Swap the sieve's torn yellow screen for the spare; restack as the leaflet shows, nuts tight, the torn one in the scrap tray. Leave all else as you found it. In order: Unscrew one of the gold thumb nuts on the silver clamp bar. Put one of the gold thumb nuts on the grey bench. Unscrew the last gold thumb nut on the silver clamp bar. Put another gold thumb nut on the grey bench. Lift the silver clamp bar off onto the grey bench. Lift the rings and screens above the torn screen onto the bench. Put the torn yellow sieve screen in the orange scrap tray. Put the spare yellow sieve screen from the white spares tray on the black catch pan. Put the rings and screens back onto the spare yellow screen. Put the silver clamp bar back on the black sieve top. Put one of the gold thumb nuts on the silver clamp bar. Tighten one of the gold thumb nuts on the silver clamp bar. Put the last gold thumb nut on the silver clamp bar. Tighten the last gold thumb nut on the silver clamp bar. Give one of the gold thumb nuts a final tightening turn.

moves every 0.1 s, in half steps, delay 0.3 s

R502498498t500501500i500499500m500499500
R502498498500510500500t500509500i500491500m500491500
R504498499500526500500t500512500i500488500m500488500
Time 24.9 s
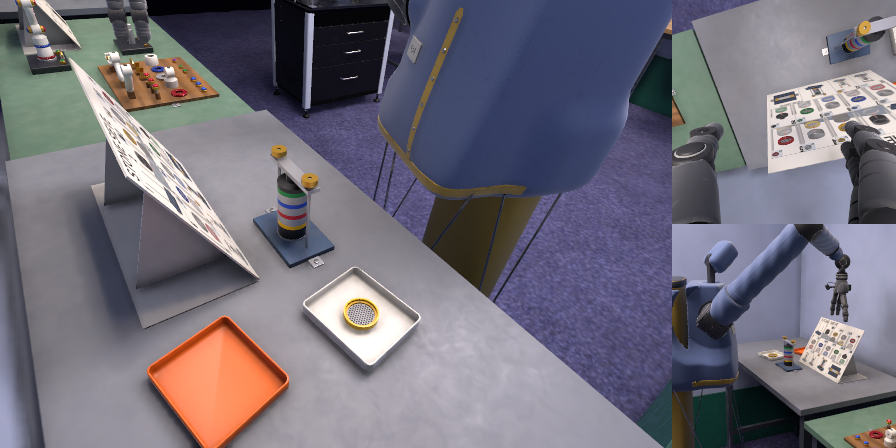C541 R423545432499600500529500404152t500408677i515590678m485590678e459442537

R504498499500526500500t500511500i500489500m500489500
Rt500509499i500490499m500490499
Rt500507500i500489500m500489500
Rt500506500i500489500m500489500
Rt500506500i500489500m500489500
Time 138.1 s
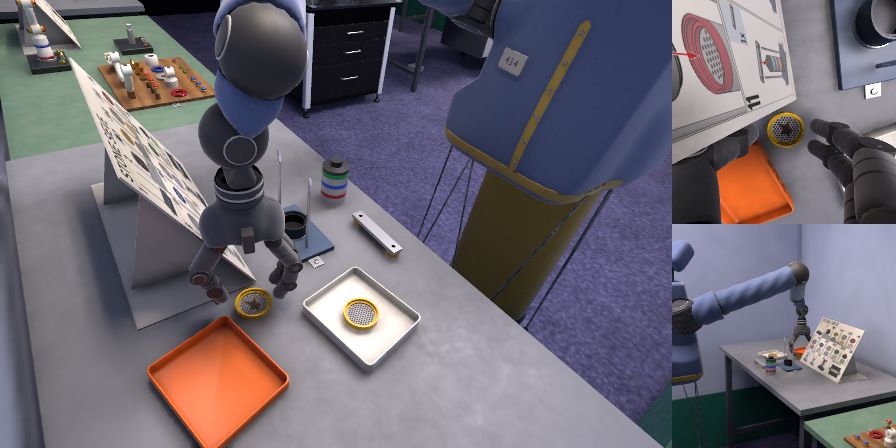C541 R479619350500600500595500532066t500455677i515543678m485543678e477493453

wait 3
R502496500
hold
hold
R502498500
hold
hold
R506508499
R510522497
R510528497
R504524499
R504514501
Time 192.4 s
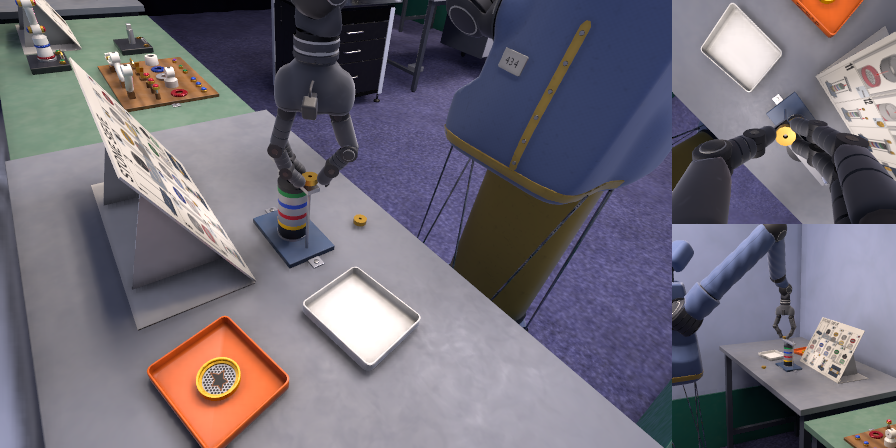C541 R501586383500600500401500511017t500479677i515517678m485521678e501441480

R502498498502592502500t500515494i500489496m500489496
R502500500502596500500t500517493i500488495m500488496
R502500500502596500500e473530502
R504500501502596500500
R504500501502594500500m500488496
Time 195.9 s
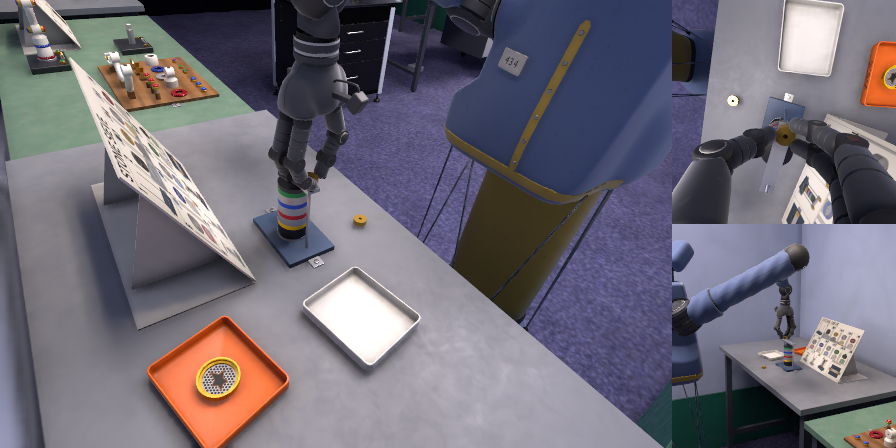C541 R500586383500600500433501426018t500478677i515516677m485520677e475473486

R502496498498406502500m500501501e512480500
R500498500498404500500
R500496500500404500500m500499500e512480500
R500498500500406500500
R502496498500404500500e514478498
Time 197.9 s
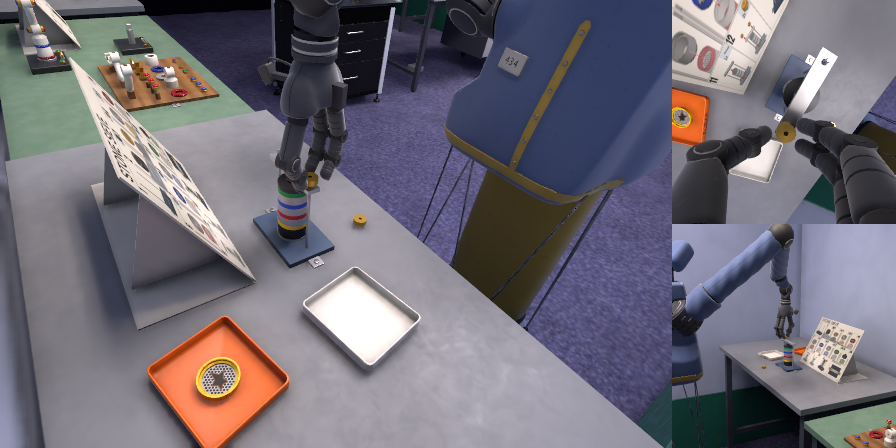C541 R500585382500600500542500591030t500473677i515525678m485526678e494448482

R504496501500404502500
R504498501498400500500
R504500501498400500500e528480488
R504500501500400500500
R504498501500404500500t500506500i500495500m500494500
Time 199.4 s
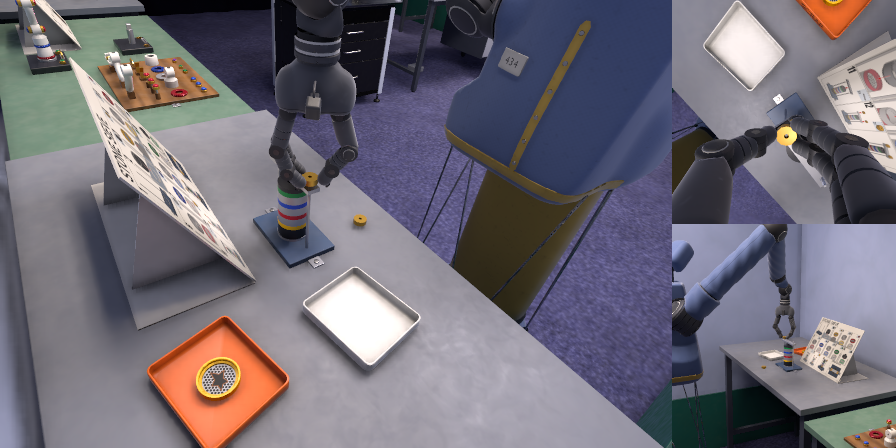C541 R501586383500600500400500507018t500479677i515518679m485522679e500442480

R502498498500538500500e456538508
R502498498500566500500t500514495i500490497
R502498498502584500500t500515494i500489496m500488496
R502498498502592502500t500518492i500487495m500487495
R502498498502594502500t500517493
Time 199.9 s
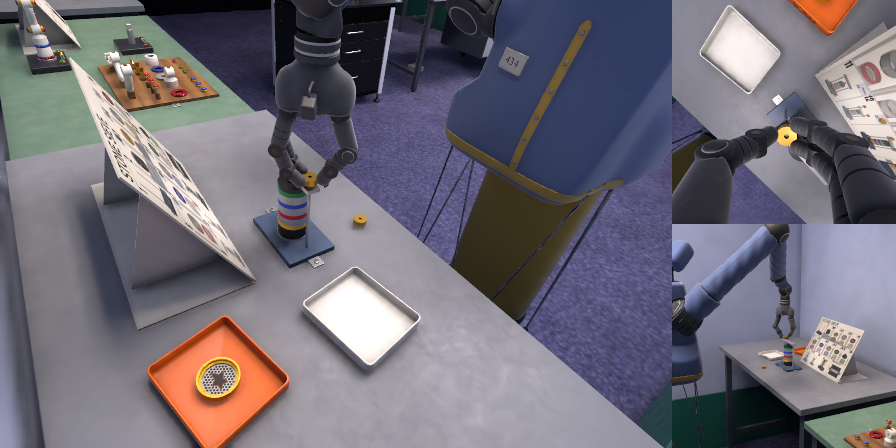C541 R501586383500600500402500520015t500481676i515517678m485520678e496445482

R502498498500596500500
R502498498500596500500e475530504
R502498500502596500500
R502498500502596500500e480528501
R502500500500596500500
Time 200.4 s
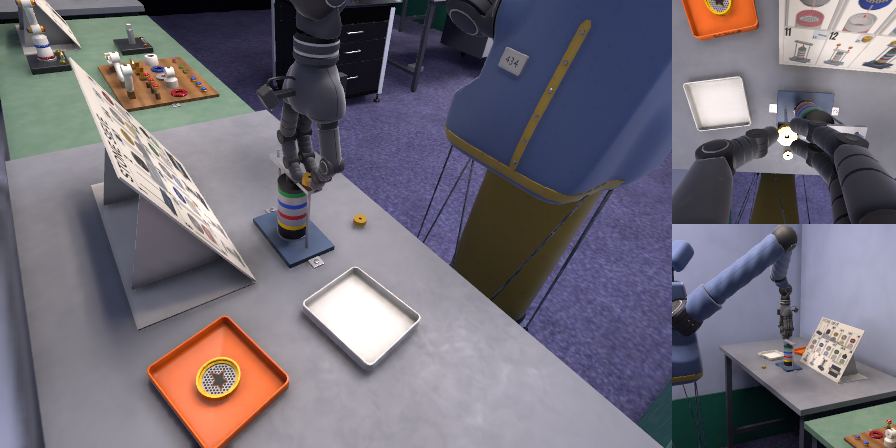C541 R500586382500600500452500588014t500482676i515516678m485520678e488454484

R502498500500596500500e477528503
R502498500502596500500
R504500501502594500500
R504498501500590500500e483526504
R504500501500586500500e492514501
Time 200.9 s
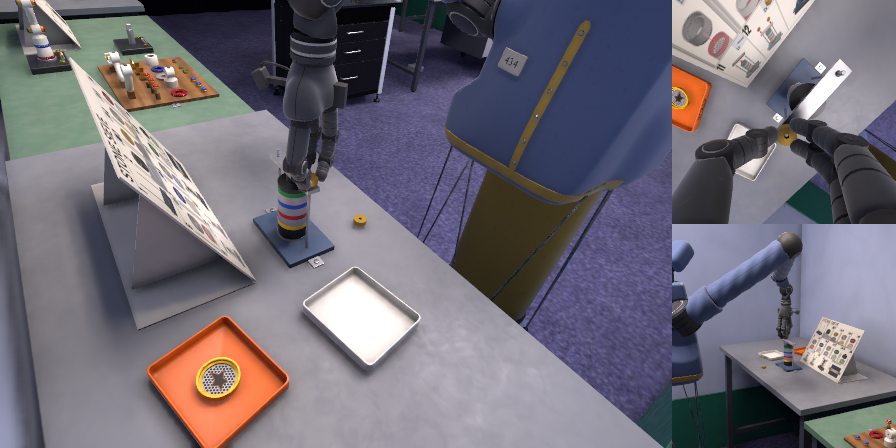C541 R499586382500600499541501591014t500482676i515516678m485519678e483461485

R504500501500588500500e494510499
R504498499500592500500
R506500499500596500500e484526500
R504500499502596500500
R506498499502596500500e486524500
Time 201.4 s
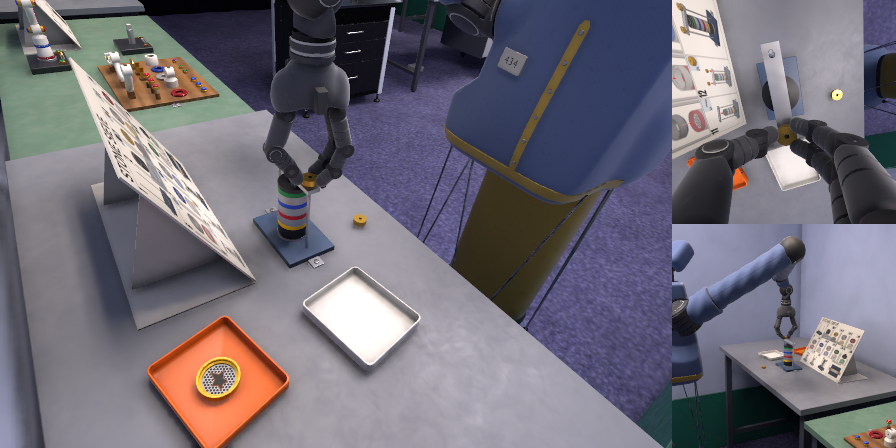C541 R499586383500600500596500527014t500482676i515516678m485519678e479465486

R506500499500596500500
R506500499500596500500e483526504
R504500499500596500500
R507500497500596500500e486524500
R507498497500596500500
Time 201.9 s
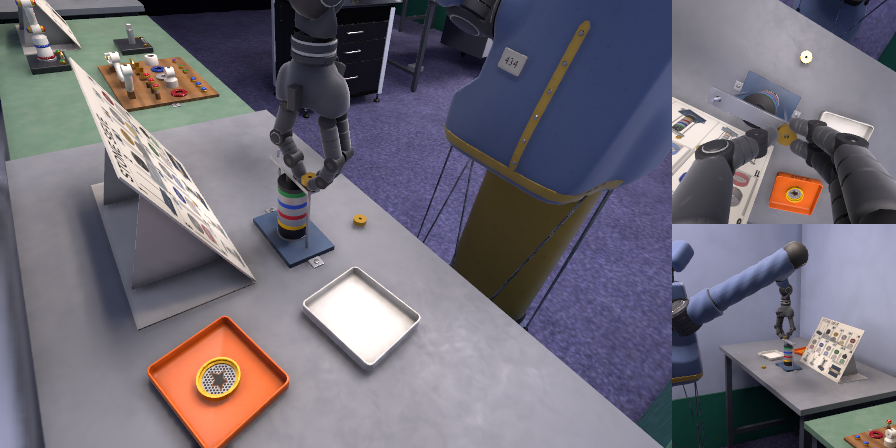C541 R499586384500600500580500440014t500481676i515516678m485519677e476471487

R505500497500596500500e488524498
R505500497500594500500
R505498497500592500500e490522499
R505500497500586500500e500502498
R505498497500572500500e516468498
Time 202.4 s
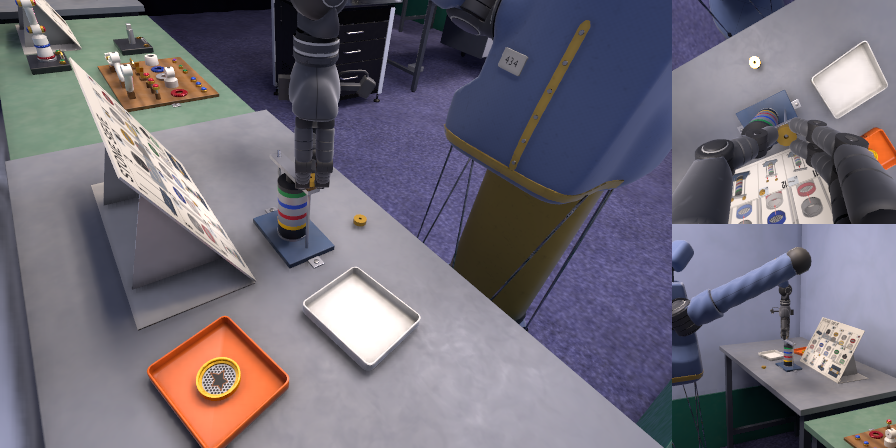C541 R500586384500600500501500400014t500481676i515516677m485519677e472477487

R504498499500550500500t500510497i500493498m500493498e516468498
R502498498500524500500t500501500i500499500m500499500
Rt500498500i500501500m500501500
R500498498500498500500t500497500i500503500m500502500
R500496498500482500500t500497500i500504500m500504500
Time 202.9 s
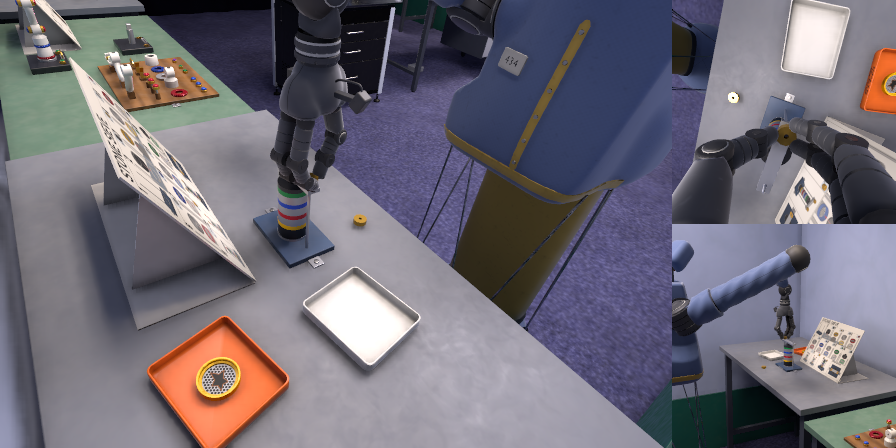C541 R501586383500600500435500424014t500481676i515516678m485519678e474474486

R502494500500454500500t500495500i500508500m500506500
R502494500500430500500t500495499i500507500m500504500e510484503
R502494500498416502500
R502496500498408502500t500499500e512480502
R500498500500406500500
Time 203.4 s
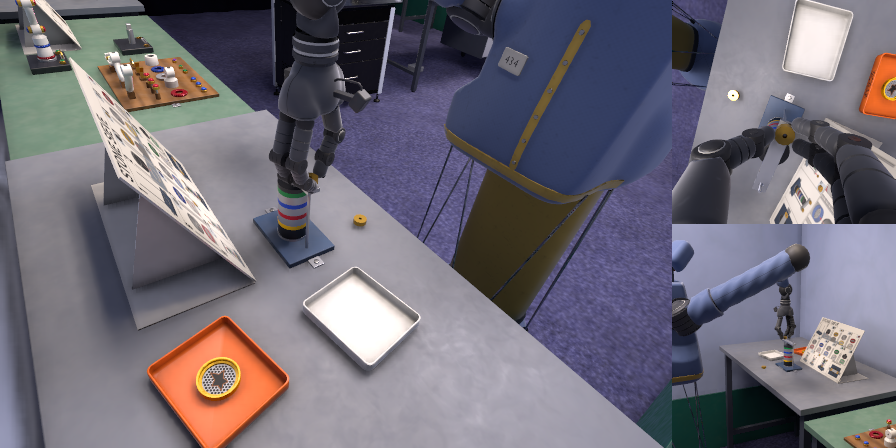C541 R500585383500600500446500416023t500476677i515520678m485523678e474473486

R502496498500404500500e512482498
R502498498500404500500
R502496498500404500500e512480498
R500496498500406500500
R500498498498406500500e514478498
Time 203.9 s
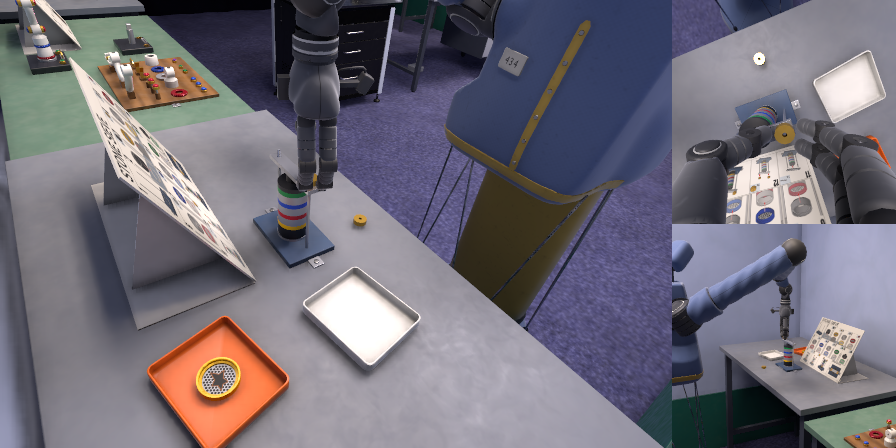C541 R500585383500600500529500404030t500473677i515525678m485525678e478466487

R502498498498406500500
R502496498500404500500
R502498498500404500500e519478495
R502496498498406500500
R504496499498406502500
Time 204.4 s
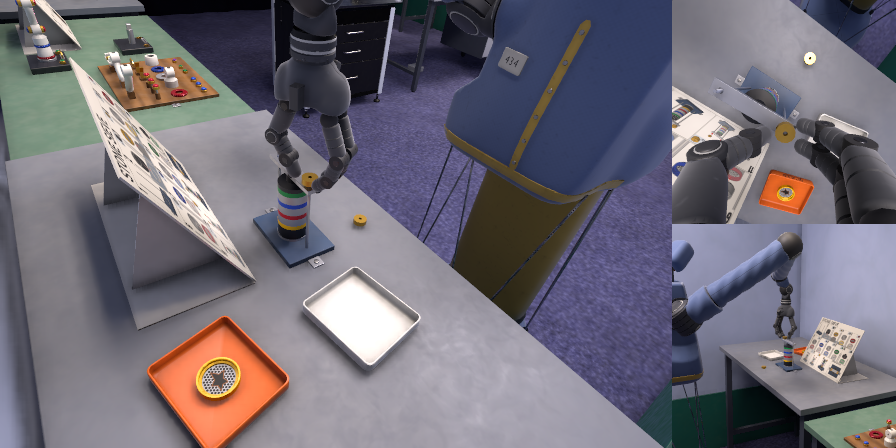C541 R500585383500600500593500464030t500473677i515525678m485525678e483460486

R504496499498406502500e519478493
R502498498500404500500
R505498497500406500500e522478491
R504498499498404500500
R504496501498402500500e525476494
